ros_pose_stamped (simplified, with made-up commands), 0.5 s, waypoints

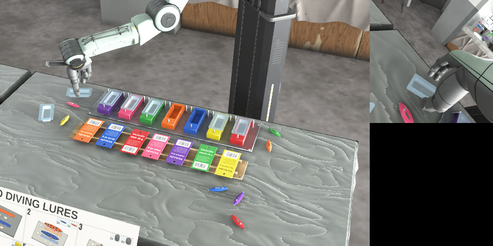R 612 -99 45, -1 -3 -100, -37 -93 3, 60, tips 20 16 149, 31 96 150, 8 96 150, -13 49 80. Base. Camera 875 1496 1113, -32 -72 -62, -92 39 2
pose: {position: {x: 0.6116, y: -0.0985, z: 0.0448}, orientation: {x: 0.982, y: -0.189, z: -0.003, w: 0.016}}
gripper: {position: 0.0605}
thumb: {thumb_x: 0.0199, thumb_y: 0.0163, thumb_z: 0.1488}
index: {index_x: 0.0308, index_y: 0.0958, index_z: 0.1502}
middle: {middle_x: 0.0078, middle_y: 0.0958, middle_z: 0.1502}
ring: {ring_x: -0.0131, ring_y: 0.0487, ring_z: 0.0797}
base: {forward: 0.0000, left: 0.0000, turn_left: 0.000}

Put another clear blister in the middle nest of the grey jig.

pose: {position: {x: 0.6124, y: -0.0995, z: 0.0225}, orientation: {x: 0.982, y: -0.190, z: -0.003, w: 0.016}}
gripper: {position: 0.0608}
thumb: {thumb_x: 0.0198, thumb_y: 0.0165, thumb_z: 0.1488}
index: {index_x: 0.0308, index_y: 0.0960, index_z: 0.1502}
ring: {ring_x: -0.0130, ring_y: 0.0487, ring_z: 0.0798}
base: {forward: 0.0003, left: 0.0000, turn_left: -0.001}
